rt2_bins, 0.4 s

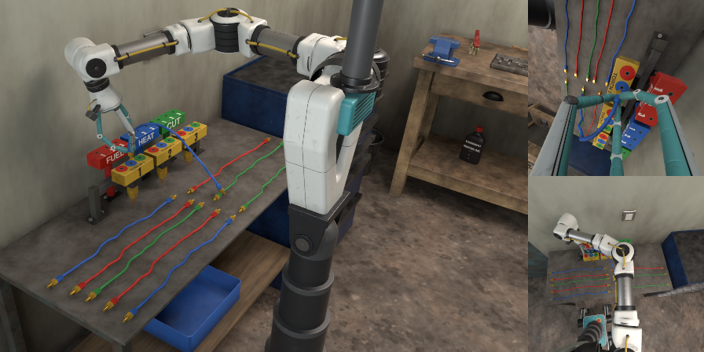R 604 -77 199, -20 -27 -94, 96 -24 -13, 8, tips 0 -8 198, 11 7 197, -7 7 199. Base. Camera -289 876 929, 38 -76 -53, -87 -49 8

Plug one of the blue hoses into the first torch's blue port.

0 127 128 120 126 118 129 216 128 128 128 128 128 128 128 128 128 128 128 128
